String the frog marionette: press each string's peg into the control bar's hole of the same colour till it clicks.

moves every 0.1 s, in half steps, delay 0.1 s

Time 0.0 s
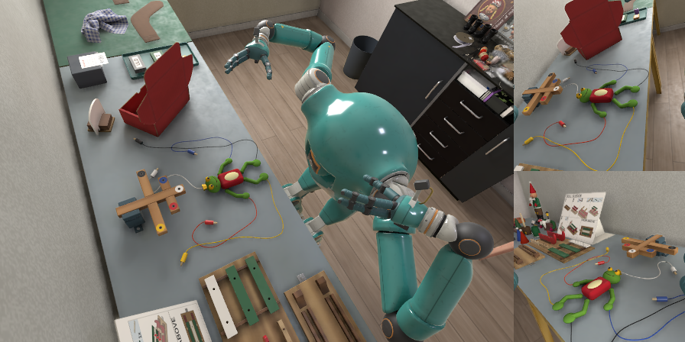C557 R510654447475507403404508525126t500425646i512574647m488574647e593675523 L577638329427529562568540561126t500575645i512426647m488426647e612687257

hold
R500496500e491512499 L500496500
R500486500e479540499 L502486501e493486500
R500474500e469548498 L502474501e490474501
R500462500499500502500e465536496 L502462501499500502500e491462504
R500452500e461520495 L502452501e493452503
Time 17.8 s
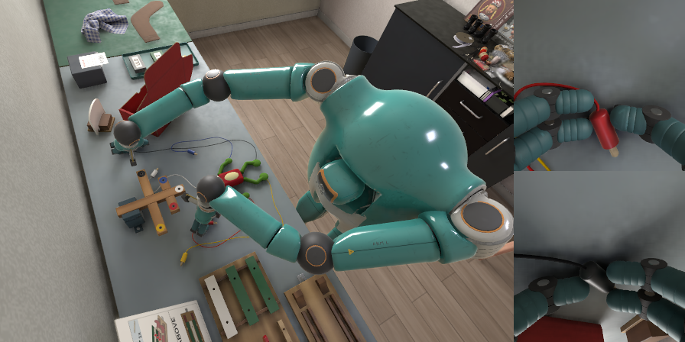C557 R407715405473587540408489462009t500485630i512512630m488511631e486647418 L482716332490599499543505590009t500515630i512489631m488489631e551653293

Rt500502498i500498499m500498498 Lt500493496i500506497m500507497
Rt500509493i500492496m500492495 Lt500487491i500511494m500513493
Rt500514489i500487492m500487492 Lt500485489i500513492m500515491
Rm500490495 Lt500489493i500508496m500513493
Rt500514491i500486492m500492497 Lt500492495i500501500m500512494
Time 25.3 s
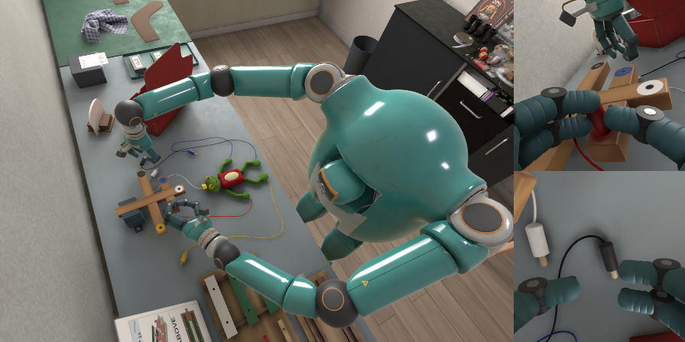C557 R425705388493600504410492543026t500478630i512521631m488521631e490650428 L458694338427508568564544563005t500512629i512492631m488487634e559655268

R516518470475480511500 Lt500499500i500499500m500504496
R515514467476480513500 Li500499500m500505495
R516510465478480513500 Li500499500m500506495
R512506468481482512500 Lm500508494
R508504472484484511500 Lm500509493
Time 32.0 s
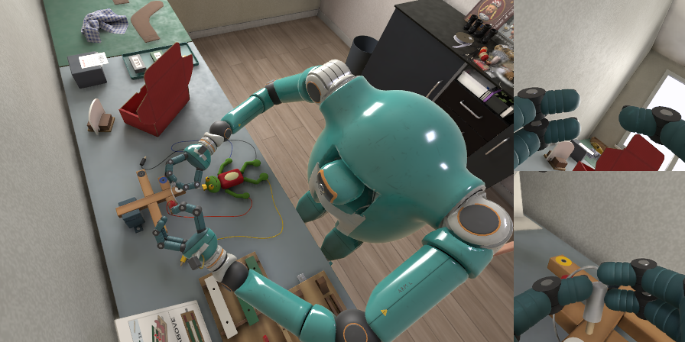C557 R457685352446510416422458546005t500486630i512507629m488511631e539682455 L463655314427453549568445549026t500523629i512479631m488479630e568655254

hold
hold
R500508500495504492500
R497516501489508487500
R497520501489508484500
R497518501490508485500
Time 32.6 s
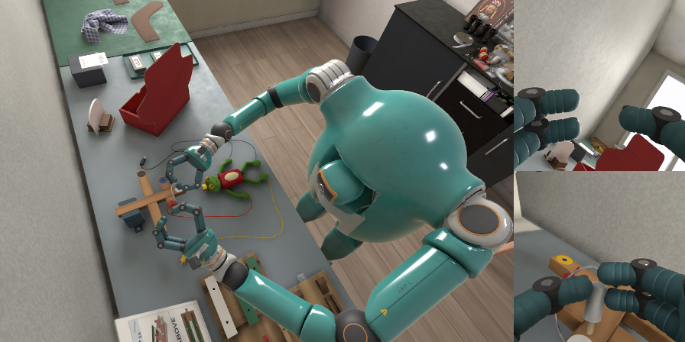C557 R457687352443509418421465551005t500486630i512507629m488511631e543687452 L463655314427453549568445549026t500523629i512479631m488479630e568655254

R499516502
R500516500
R500518500
R501516503
R505512508
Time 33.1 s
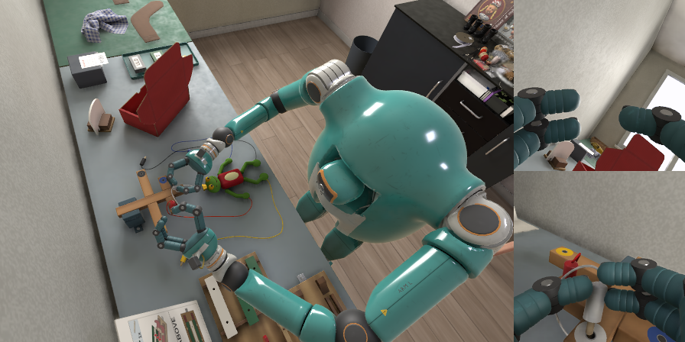C557 R457691352442509419421471554005t500487630i512507629m488511631e544688451 L463655314427453549568445549026t500523629i512479631m488479630e568655254

R509506512
R510502515498500499500
R508498514
R505500508
hold
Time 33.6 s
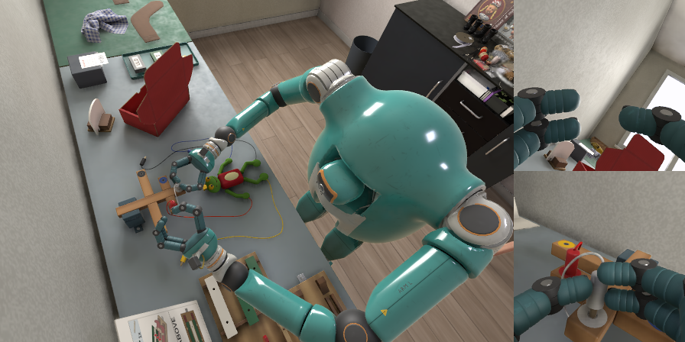C557 R459692355442509419421472554005t500486631i512507629m488511632e544684456 L463655314427453549568445549026t500523629i512479631m488479630e568655254

hold
R500492500t500502498i500501501
R500484500
R500482500
R500482500m500495497
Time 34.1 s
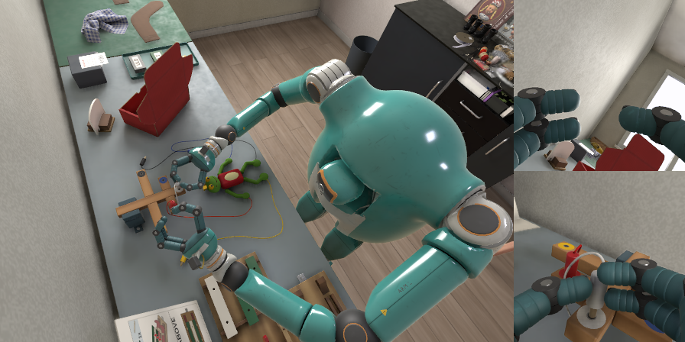C557 R459690355442509419421472554006t500486630i512507629m488510632e546686454 L463655314427453549568445549026t500523629i512479631m488479630e568655254

Rt500503499
R500496500i500499500
Rt500504498m500495497
Rt500505498
hold
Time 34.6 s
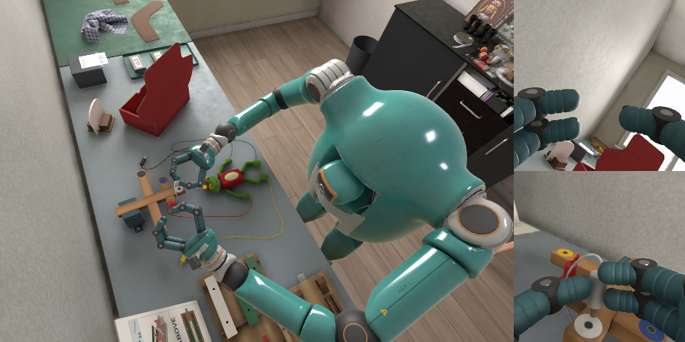C557 R459688355442509419421472554006t500486631i512507630m488510631e546686454 L463655314427453549568445549026t500523629i512479631m488479630e568655254

R501500503t500504498 L500500500503500499500
R507494511 L500498496508500495500
R516488524504500498500t500503498 L499494490513498489500
R518490536510502492500i500501500 L499492483521496485500
R514496543515502486500 L500492481526496480500
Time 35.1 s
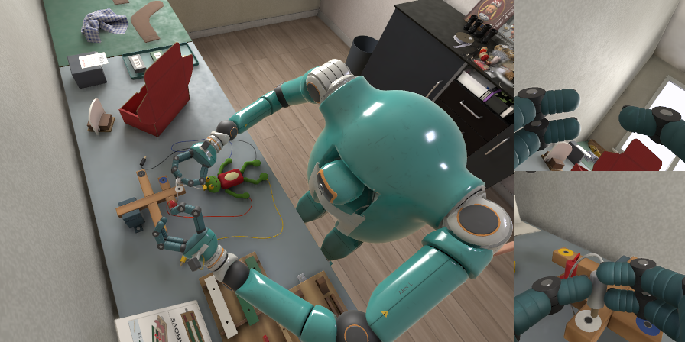C557 R461687359442512420420472554005t500486631i512506630m488511631e551685457 L463654312423453544564438545026t500523629i512479631m488479630e570657252

R504510535521502480500 L498494480527496479500
R495522525526502476500 L496496479528494477500
R487528518529502475500 L497498477529494475500
R485530514531502476500i500499500 L498498480529492475500
R483534513531502476500 L497500482526490476500
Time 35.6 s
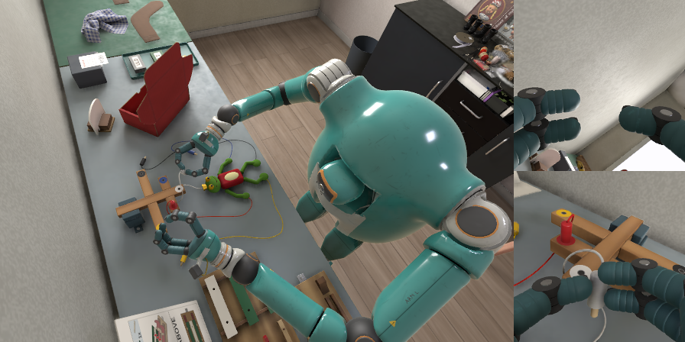C557 R461692367446541427416477550006t500486631i512507630m488511631e546683458 L462653306412462529546416528026t500523629i512479631m488479630e576662250

R483536513531502476500 L499504483524490475500
R485536514531502476500 L499508483525490473500e508498495
R487534513531500476500 L500510484525488473500e500486493
R487532513529500478500i500501500 L499512486525486473500
R489532514529502478500 L498518487524486472500
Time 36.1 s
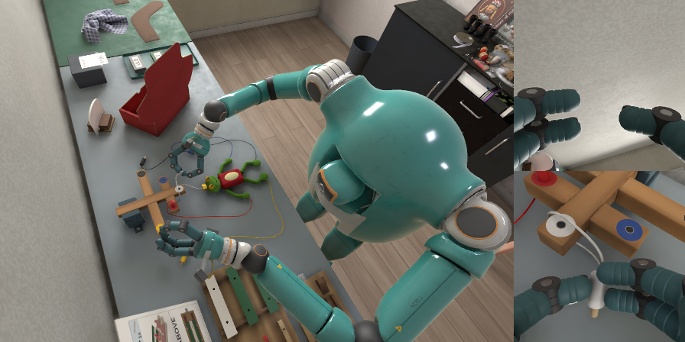C557 R457702371457571443412483545005t500486631i512506630m488511631e531676457 L462655301403479511522403509026t500523629i512479631m488479630e577661248

R488528516531502476500m500496498 L500516488523486474500
R490526517531500476500 L502518489523484474500
R491524515532500477500m500495497e445478472 L502522492522484471500
R492522514532502477500i500499500 L501522494522484471500
R493518512531502479500 L501522494521482473500
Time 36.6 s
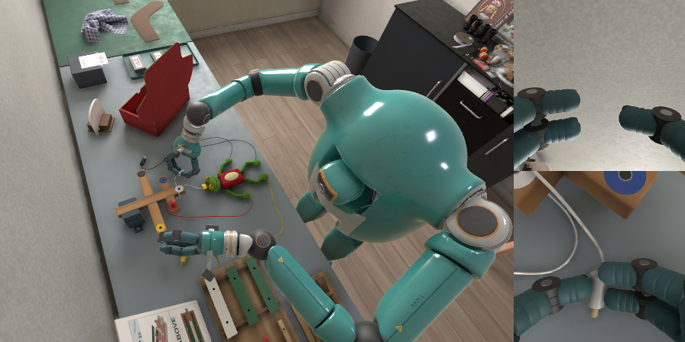C557 R455709376475591467410490543006t500486631i512507630m488511631e515670450 L462661298400504495496401489026t500523629i512479631m488479630e574657249

R493516512531500479500 L503524495520480475500
R493512508527500481500 L503524495520478475500
R495510504524502484500 L502526497520478475500
R498508503518502490500 L503526499519478476500
R498504503511500493500i500501500 L504526498519478476500
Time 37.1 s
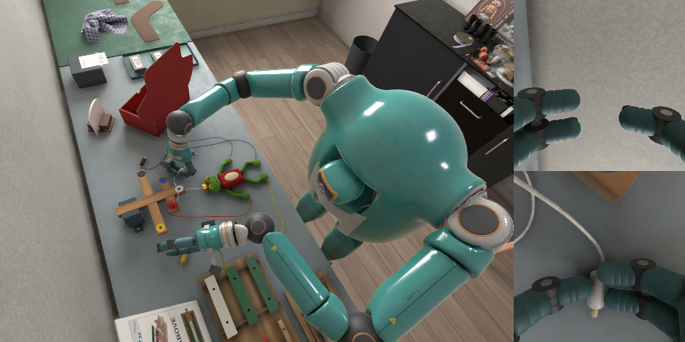C557 R454713379491599492410496542005t500486631i512506630m488510631e504665441 L463669296407530480477408467026t500523629i512479631m488479630e568656255

R499506502m500496498 L504526500518478478500
R500506500 L503522502516478481500
L502520501514482485500
R500502500m500495498 L503514499509488489500
Rt500504498i500499500 L503508499504494493500
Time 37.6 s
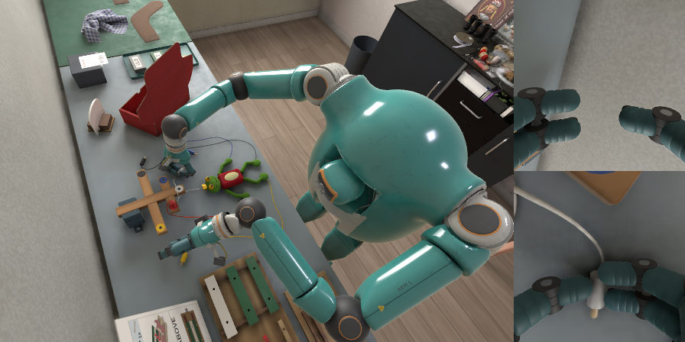C557 R454714380494600495409497542006t500486631i512507630m488511631e503665440 L464675296419550470470419449026t500523629i512479631m488479630e564657262

L500502500
Rm500494497
hold
Rm500495497
Rt500503498
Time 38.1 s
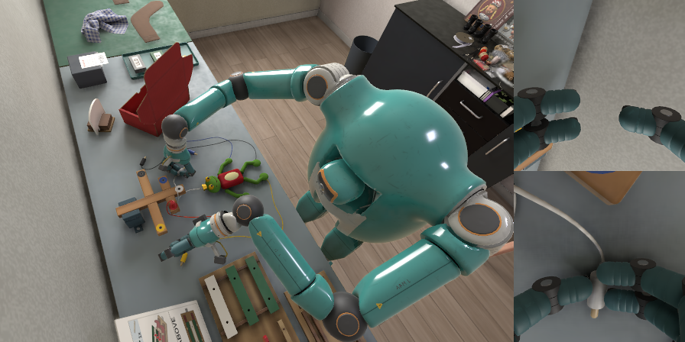C557 R454714380494600495409497542005t500486631i512506630m488511631e503665440 L464676296420552469469420448026t500523629i512479631m488479630e563657262

hold
Rm500495498 L500498500
hold
Rt500504498
hold
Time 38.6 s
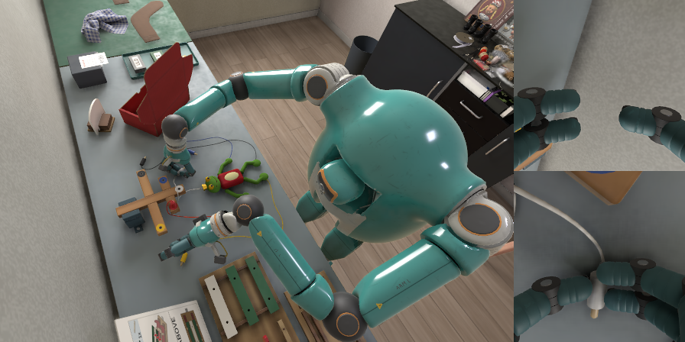C557 R454714380494600495409497542005t500486630i512506630m488511631e503665440 L464676296420551469469420448026t500523629i512479631m488479630e563657262

hold
Rt500502499m500497499
Rt500499500m500499500
Rt500498500i500502500m500501500
Rt500497500i500503500m500503500
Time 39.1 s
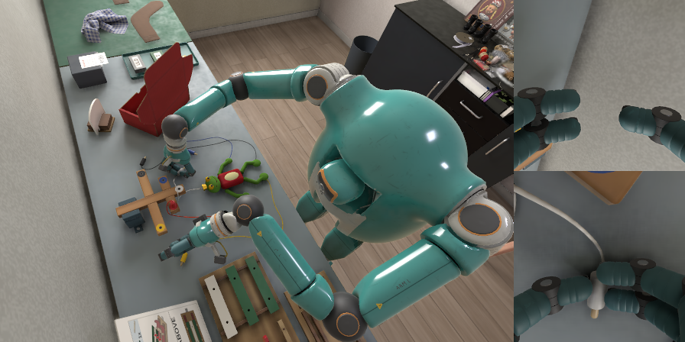C557 R454714380494600495409497542006t500486630i512507630m488511631e503665440 L464676296420551469469420448026t500523629i512479631m488479630e563657262

R498502499500496500500t500496500i500505500m500505500
R499502497500490500500t500492500i500513501m500510500
R500500496499484502500t500494499m500508499
R500500496498476503500
R500502496498474503500e501500503
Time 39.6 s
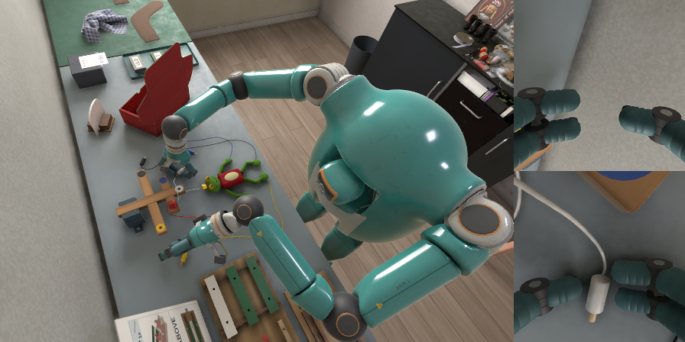C557 R454715379493600494405496531024t500478630i512519630m488520631e503665440 L464676296420551469469420448026t500523629i512479631m488479630e563657262

R500502496499476502500i500502500
R499502497499486502500
hold
hold
hold
R500504500t500506500i500495500m500495500
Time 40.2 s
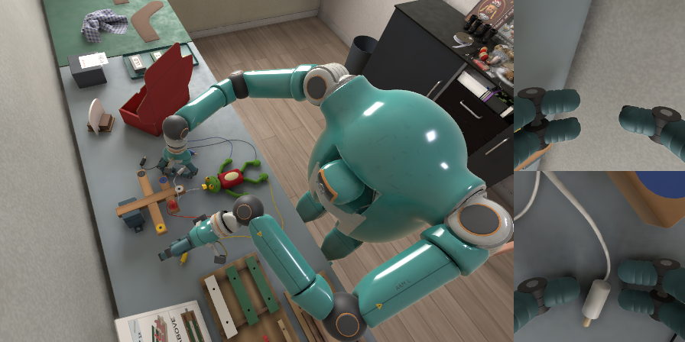C557 R453715378493599492402495520026t500478629i512521631m488521630e503665441 L464676296420551469469420448026t500523629i512479631m488479630e563657262

R500508500
Ri500495500
Rt500503500i500495500m500495500
Rt500502500i500495500m500495500
Rt500502500i500495500m500495500
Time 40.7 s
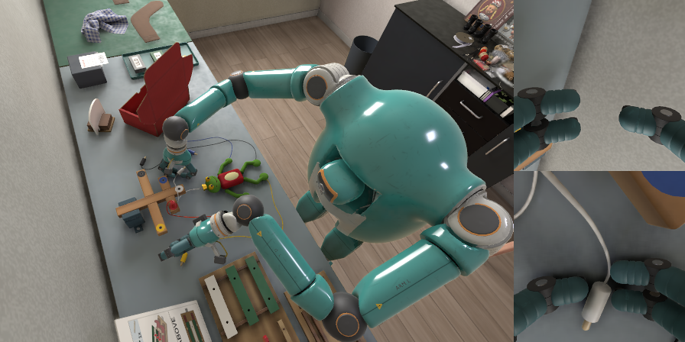C557 R453716379493599492402495520013t500484629i512514631m488514631e504665441 L464676296420551469469420448026t500523629i512479631m488479630e563657262

Rt500503500i500495500m500495500
Rt500504500i500497500m500497500
Rt500499500i500499500m500499500
Rt500507496i500494497m500493497
Rt500514491i500489494m500488493
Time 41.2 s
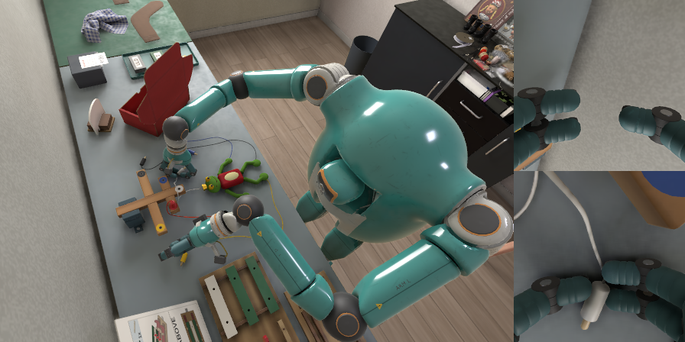C557 R453716379493599492402495520008t500486629i512509630m488511631e504665441 L464676296420551469469420448026t500523629i512479631m488479630e563657262

Rt500517489i500487492m500485491
Rt500514491i500491495m500486492
Rt500510494i500497500m500487494
Rt500507496i500501502m500489495
Rt500505497i500503502m500491496
